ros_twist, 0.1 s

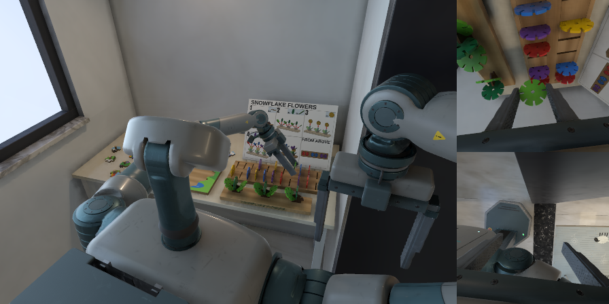R 185 -277 421, 0 0 -100, 0 -100 0, 128. L 781 -9 114, 9 -59 -80, 99 15 0, 56. Base. Camera -216 -247 845, 74 40 -54, 44 -89 -5

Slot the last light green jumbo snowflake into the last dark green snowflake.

right_twist: {linear: {x: 0.000, y: 0.000, z: 0.000}, angular: {x: 0.00, y: 0.00, z: 0.00}}
right_gripper: {position: 0.128}
left_twist: {linear: {x: -0.105, y: -0.111, z: 0.056}, angular: {x: 0.73, y: 0.10, z: 0.01}}
left_gripper: {position: 0.046}
cmd_vel: {linear: {x: 0.000, y: 0.000}, angular: {z: 0.00}}
